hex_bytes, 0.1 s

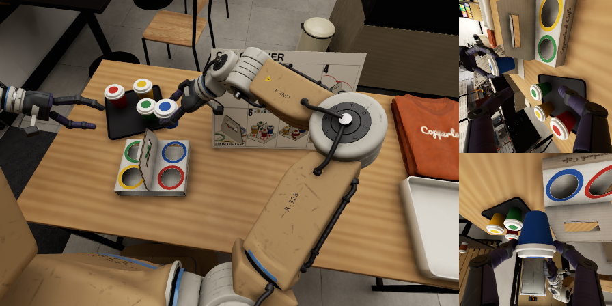R -152 510 418, -71 69 13, -18 0 -98, 55, tips 0 -36 146, 0 36 146. L -355 529 406, 79 59 18, -59 81 -6, 77, tips 0 47 146, 0 -46 146. Base. Camera 678, 3 87 49, 100 -3 0

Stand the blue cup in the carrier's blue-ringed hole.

8908CA85D800800800AE88008008008008008007877F08507757CA8B1632800800800800800800800800800
